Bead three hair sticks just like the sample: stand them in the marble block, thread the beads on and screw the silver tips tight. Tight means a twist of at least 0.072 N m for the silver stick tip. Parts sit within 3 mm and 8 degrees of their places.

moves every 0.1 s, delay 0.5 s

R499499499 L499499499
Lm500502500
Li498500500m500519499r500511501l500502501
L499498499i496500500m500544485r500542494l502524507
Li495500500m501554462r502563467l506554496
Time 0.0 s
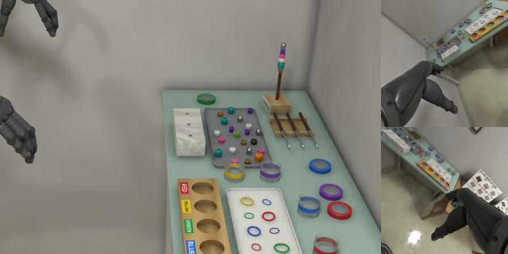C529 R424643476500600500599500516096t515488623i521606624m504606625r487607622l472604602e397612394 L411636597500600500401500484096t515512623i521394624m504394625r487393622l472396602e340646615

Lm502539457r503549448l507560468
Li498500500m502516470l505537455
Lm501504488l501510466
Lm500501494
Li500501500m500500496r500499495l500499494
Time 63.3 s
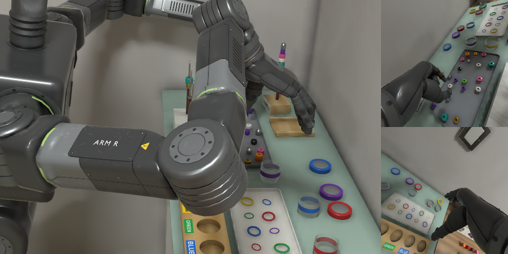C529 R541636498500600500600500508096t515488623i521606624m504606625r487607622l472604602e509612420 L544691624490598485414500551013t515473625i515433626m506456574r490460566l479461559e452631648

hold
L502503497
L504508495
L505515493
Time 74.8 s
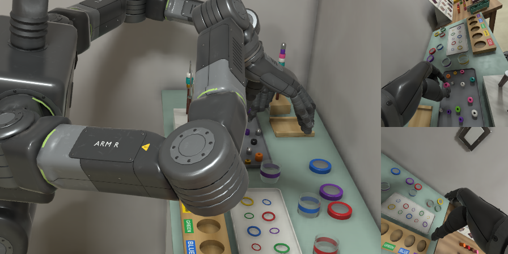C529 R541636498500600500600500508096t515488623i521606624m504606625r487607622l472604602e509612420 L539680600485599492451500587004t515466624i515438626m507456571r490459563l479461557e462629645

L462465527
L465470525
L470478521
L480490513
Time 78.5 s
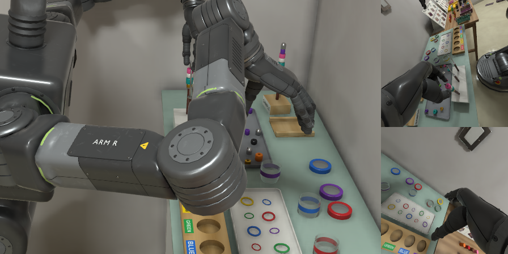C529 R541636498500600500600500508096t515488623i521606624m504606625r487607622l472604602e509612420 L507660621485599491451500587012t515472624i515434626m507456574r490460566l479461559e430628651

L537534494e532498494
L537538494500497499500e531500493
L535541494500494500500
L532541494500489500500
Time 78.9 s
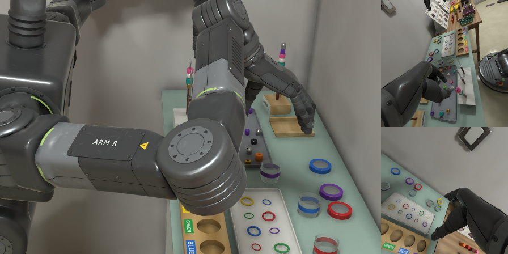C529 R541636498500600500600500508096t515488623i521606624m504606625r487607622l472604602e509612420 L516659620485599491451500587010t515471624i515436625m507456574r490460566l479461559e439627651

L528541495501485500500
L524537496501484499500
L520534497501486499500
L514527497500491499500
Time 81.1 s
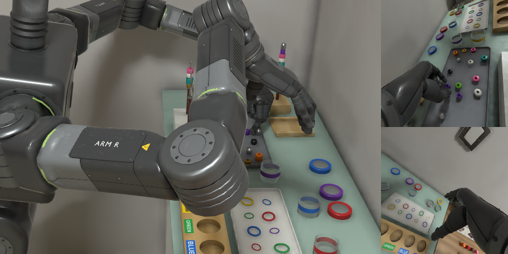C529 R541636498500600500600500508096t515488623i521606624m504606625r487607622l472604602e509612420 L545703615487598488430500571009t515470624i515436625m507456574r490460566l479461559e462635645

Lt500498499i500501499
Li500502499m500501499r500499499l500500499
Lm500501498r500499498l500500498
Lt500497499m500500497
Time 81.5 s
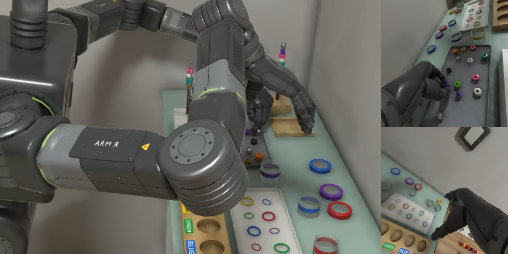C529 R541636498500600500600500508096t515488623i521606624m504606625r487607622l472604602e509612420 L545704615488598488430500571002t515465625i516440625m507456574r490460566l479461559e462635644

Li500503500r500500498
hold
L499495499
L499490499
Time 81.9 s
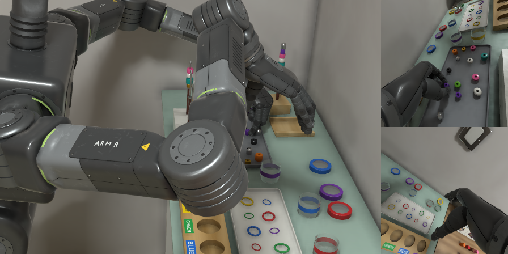C529 R541636498500600500600500508096t515488623i521606624m504606625r487607622l472604602e509612420 L545704615488598488430500571001t515465624i516440625m507456573r490460565l479461559e462635644

L497481499
L491472501500501500500
L483462503
L475454505
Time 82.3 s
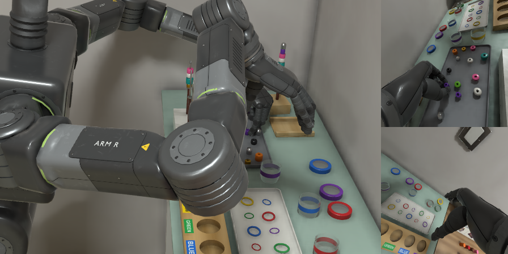C529 R541636498500600500600500508096t515488623i521606624m504606625r487607622l472604602e509612420 L545704615487598488430500571001t515464624i516440626m507456571r490459563l478461557e462635644

L469450506
L466450507
L464450508
L463450508
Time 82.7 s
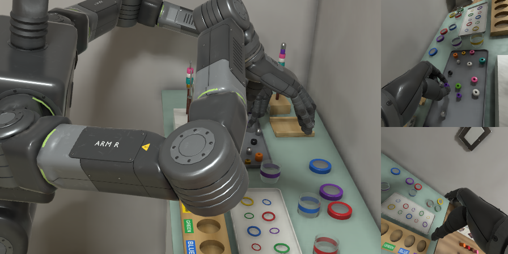C529 R541636498500600500600500508096t515488623i521606624m504606625r487607622l472604602e509612420 L542694615488599488430500572001t515464624i516440626m507456571r490459563l478461557e458632646

L462451508
L461453508
L463458508
L468466507
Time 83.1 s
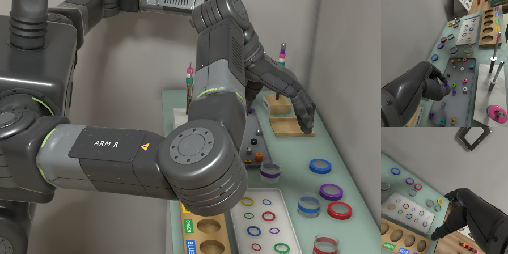C529 R541636498500600500600500508096t515488623i521606624m504606625r487607622l472604602e509612420 L530675618488599488430500572001t515464624i516440626m507456571r490459563l478461557e444629650

L475478505
L484490502
L491498500
hold
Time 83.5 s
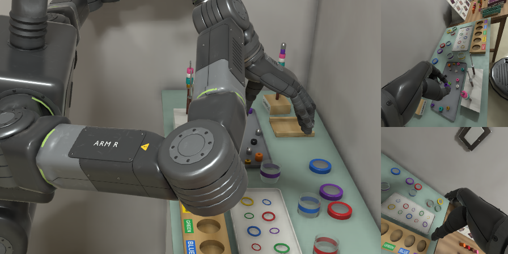C529 R541636498500600500600500508096t515488623i521606624m504606625r487607622l472604602e509612420 L515658621488599488430500571001t515464624i516440626m507456571r490459563l478461557e431628651

hold
hold
L497501498
L496503496
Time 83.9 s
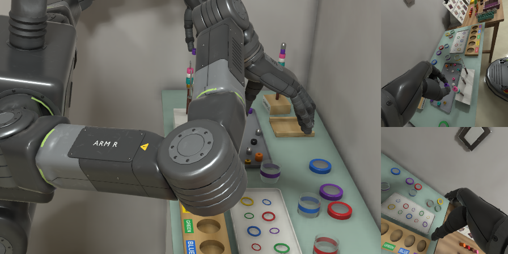C529 R541636498500600500600500508096t515488623i521606624m504606625r487607622l472604602e509612420 L508652623488599488430500572001t515464624i516440626m507456571r490459563l478461557e426629651

L495506496
L496507496
L498507498
L499507498
L499508499
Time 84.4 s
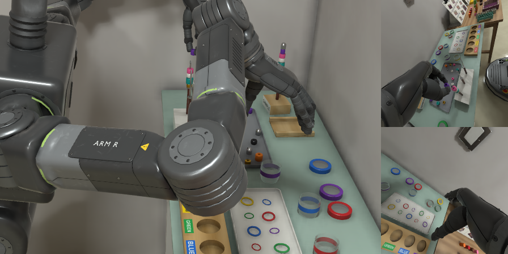C529 R541636498500600500600500508096t515488623i521606624m504606625r487607622l472604602e509612420 L507653622487598488430500572001t515464624i516440626m507456571r490459563l478461557e425629651

L499509499
L499509499
L499508499t500498500l500500499
L499505499t500499500i500501500l500500499
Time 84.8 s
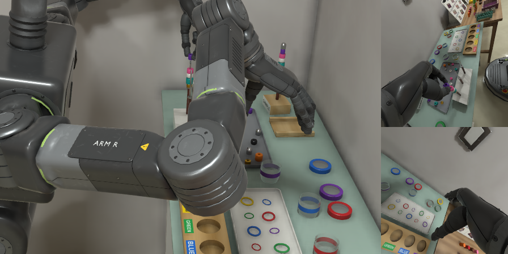C529 R541636498500600500600500508096t515488623i521606624m504606625r487607622l472604602e509612420 L506656622487598488430500572001t515464624i516440626m507456571r490459563l478461557e424630651

L500502499501500499500t500501500i500499500l500500501
Lt500501500i500498500l500500501
L499499499t500502500i500498500
Lt500503500i499497500
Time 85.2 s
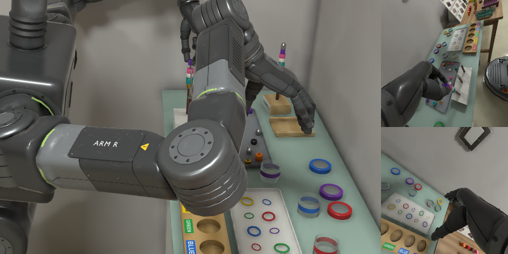C529 R541636498500600500600500508096t515488623i521606624m504606625r487607622l472604602e509612420 L506660621487598488430500572001t515464624i516440626m507456571r490459563l478461557e423630651

Lt500503500i499497500m500500501r500500501
Lt500503500m500500502r500500502l501500501
hold
Lm499500502r500500502l501500502
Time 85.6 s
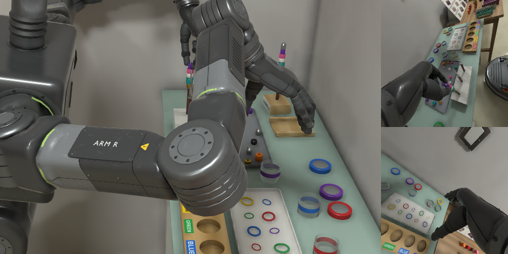C529 R541636498500600500600500508096t515488623i521606624m504606625r487607622l472604602e509612420 L506661622488599489430500572003t515466624i516439626m507456571r490459563l478461557e422630651

L499496499l500500501
L499493499
L502494502i500501499m500500501
L507501506500499500500
L514512512500497500500t500502500i500499500
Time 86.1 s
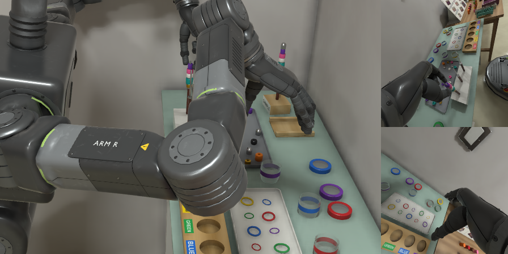C529 R541636498500600500600500508096t515488623i521606624m504606625r487607622l472604602e509612420 L506661622488599489430500572009t515470624i515436626m507456572r490459564l479461558e422630651

L519523516500493500500
L522533521500489500500
L523538523500485500500i500499500
L524542523500483500500
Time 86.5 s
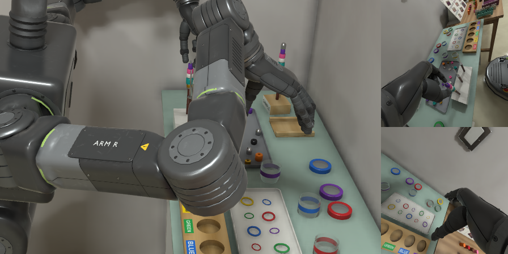C529 R541636498500600500600500508096t515488623i521606624m504606625r487607622l472604602e509612420 L507660622488599489430500572008t515470624i515437625m506456574r490459565l479461559e423630651

L524543522500483500500
L521542520500486499500
L517537517500490499500
L512529511501494499500e512501500
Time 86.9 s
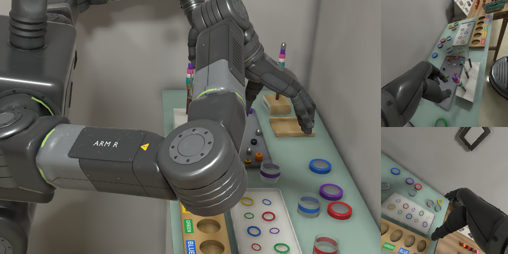C529 R541636498500600500600500508096t515488623i521606624m504606625r487607622l472604602e509612420 L514670629489598487423500564011t514472624i515435626m506456574r490459565l479461559e427630651

L506519506e509499500
L502510502e504498501
L500504500500499500500
hold
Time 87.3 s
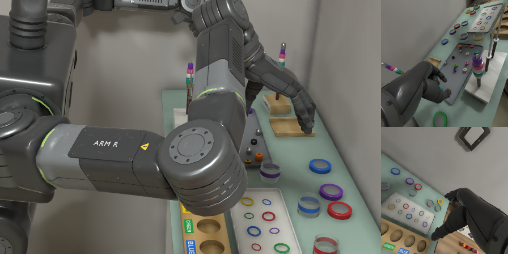C529 R541636498500600500600500508096t515488623i521606624m504606625r487607622l472604602e509612420 L523687638491598484412500547011t515472624i515435625m506456574r490459565l479461559e432631651

hold
hold
L501502497
L504507495501500499500
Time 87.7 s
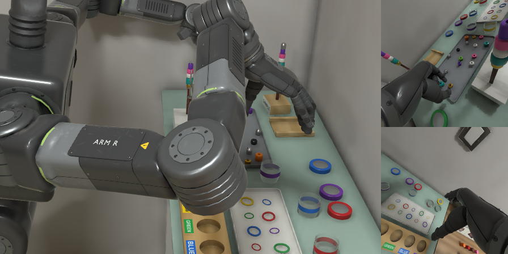C529 R541636498500600500600500508096t515488623i521606624m504606625r487607622l472604602e509612420 L526695641492598484410500544011t515472624i515435625m506456574r490459565l479461559e435631651

L505514494
L504518494
L502517497
L500512499t501497500i500503500
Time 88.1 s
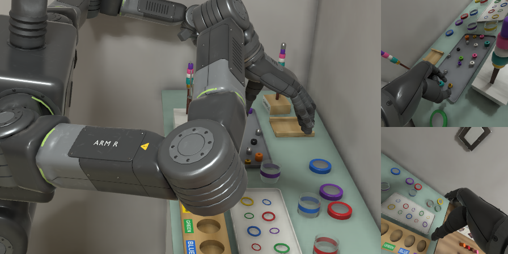C529 R541636498500600500600500508096t515488623i521606624m504606625r487607622l472604602e509612420 L526695641492598484410500543011t515472624i515435625m506456574r490459565l479461559e435631651

L499507499t500495500i500505500
Lt500495500i500505500
L500500499t500495500i500506500
Lt500496500i501506500
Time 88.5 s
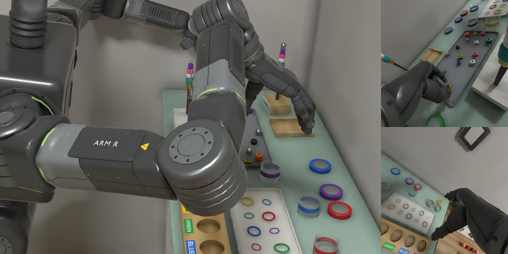C529 R541636498500600500600500508096t515488623i521606624m504606625r487607622l472604602e509612420 L528702639492599485410500543011t515472624i515435625m506456574r490459565l479461559e438632651

Lt500498499i500503499
Lm500500498r500500499l500500499
Li500501499
Lr500500498l500500499
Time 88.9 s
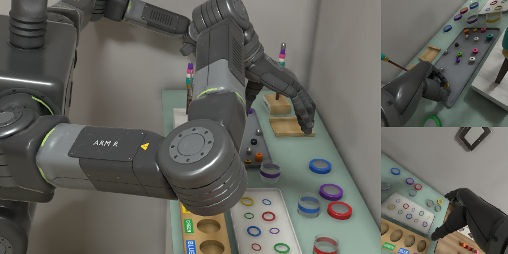C529 R541636498500600500600500508096t515488623i521606624m504606625r487607622l472604602e509612420 L528704639493599485410500543004t515467625i515440626m506456574r490459565l479461559e438632651

hold
hold
L499493499
L499486498
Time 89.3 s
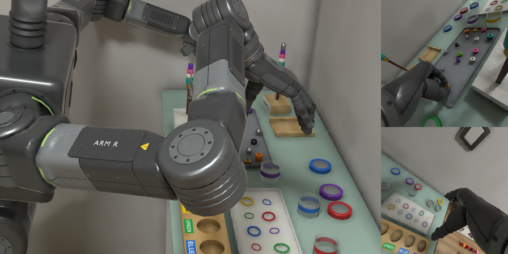C529 R541636498500600500600500508096t515488623i521606624m504606625r487607622l472604602e509612420 L528704639493599485410500543004t515467624i516441626m506456573r490459565l478461559e439632651

L497473496
L495462493
L490452487500501500500
L486448481
L482447476
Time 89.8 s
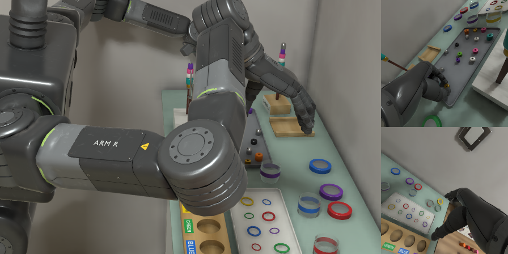C529 R541636498500600500600500508096t515488623i521606624m504606625r487607622l472604602e509612420 L528703639493599485410500543004t515467624i516441626m506456573r490459563l478461558e438632651

L481449473500500500500
L479451470
L478452468
L476454467
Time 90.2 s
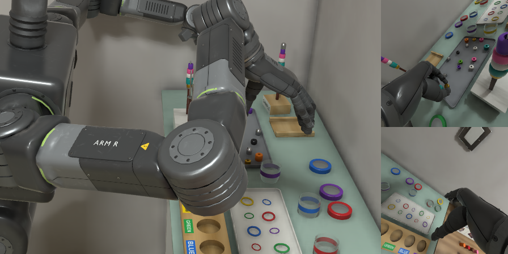C529 R541636498500600500600500508096t515488623i521606624m504606625r487607622l472604602e509612420 L526688636493599485410500544004t515467624i516441626m506456573r490459563l478461558e431630651

L475457466
L477466469
L481475473
L487487481
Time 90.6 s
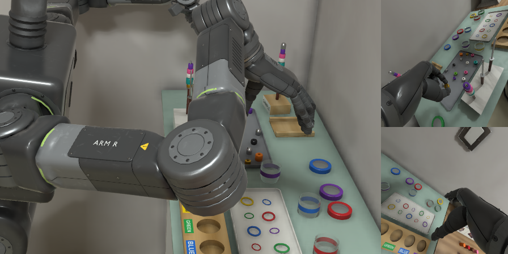C529 R541636498500600500600500508096t515488623i521606624m504606625r487607622l472604602e509612420 L519669625493599485410500543004t515467624i516441626m506456573r490459563l478461558e424630651

L492496488e498503501
L496501494e499504501
hold
hold
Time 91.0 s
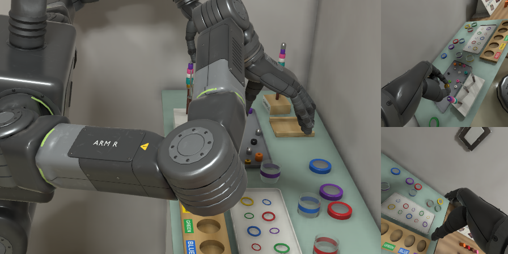C529 R541636497500600500600500508096t515488623i521606624m504606625r487607622l472604602e509612420 L510654613493599485410500543004t515467624i516441626m506456573r490459563l478461558e421630651

hold
hold
L498502496
L498505493
